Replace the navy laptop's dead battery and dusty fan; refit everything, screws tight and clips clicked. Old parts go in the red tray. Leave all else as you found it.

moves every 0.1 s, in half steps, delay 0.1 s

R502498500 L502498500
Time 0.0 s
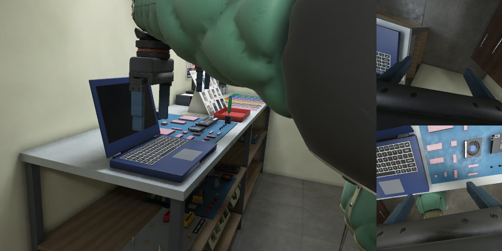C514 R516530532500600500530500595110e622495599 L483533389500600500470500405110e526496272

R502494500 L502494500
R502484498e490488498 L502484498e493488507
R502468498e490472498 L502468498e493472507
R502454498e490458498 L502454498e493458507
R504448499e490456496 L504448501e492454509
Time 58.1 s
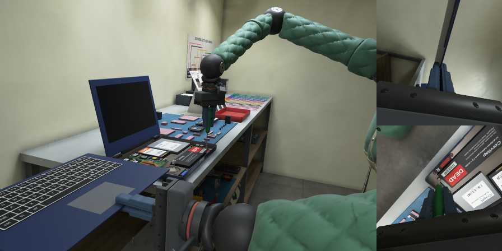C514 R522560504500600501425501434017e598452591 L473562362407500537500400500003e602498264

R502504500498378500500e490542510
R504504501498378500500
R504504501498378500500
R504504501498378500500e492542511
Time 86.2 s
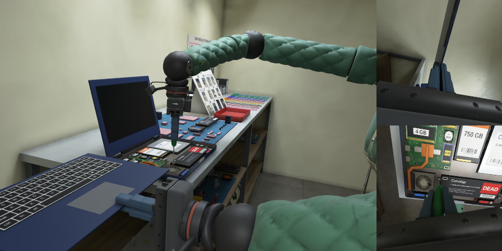C514 R493560459500600500492500600017e568482559 L473562362407500537500400500003e602498264

R502504500500396498500
R502504500500436498500
R504504501498474500500
hold
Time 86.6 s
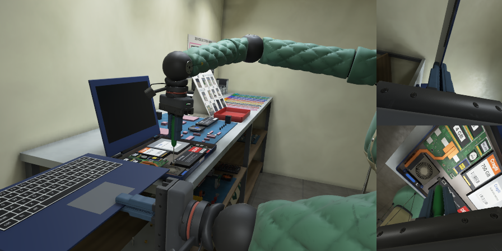C514 R493560459500600501432500573017e567485559 L473562362407500537500400500003e602498264

hold
R504498501
R502494500500506500500
R502492500500544500500e495492485
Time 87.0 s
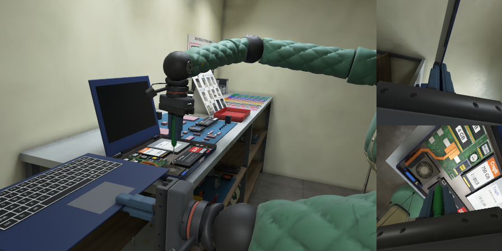C514 R493560459500600500430500572017e568485560 L473562362407500537500400500003e602498264

R504492501500586500500
R504494501500608500500
R504496503500612500500
R502496502500614500500e495488483
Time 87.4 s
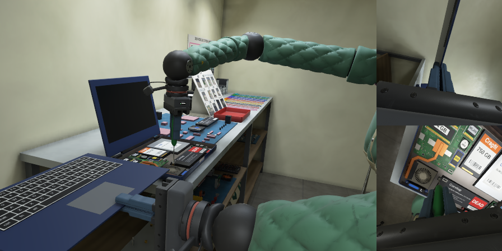C514 R493560459500600500473500596017e568482559 L473562362407500537500400500003e602498264

R502496500500612500500
R502496500500612502500
R504496501500616502500
R504496501500616500500e497484483
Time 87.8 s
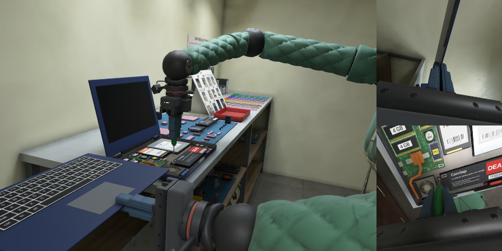C514 R493560459500600500552500585017e568478558 L473562362407500537500400500003e602498264

R504498501500618500500
R502496500500618500500
R502496502500620500500
R502496502500620500500e496482479
